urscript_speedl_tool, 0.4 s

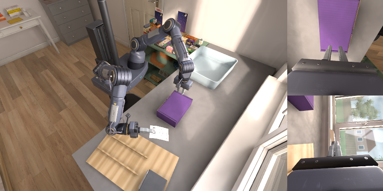R 4 762 348, 99 5 -10, 5 -100 1, 0. L 222 767 639, 0 100 0, -78 0 63, 22. Base. Camera 953, -4 78 63, 100 5 0

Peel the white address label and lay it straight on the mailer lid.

speedl(in_tool([0.228, 0.013, 0.164, 0.14, 0.82, -0.09]), a=5) # right
rq_move(254) # right
speedl(in_tool([0.000, 0.000, 0.000, 0.00, 0.00, 0.00]), a=5) # left
rq_move(204) # left
set_base([0.000, 0.000, 0.000])
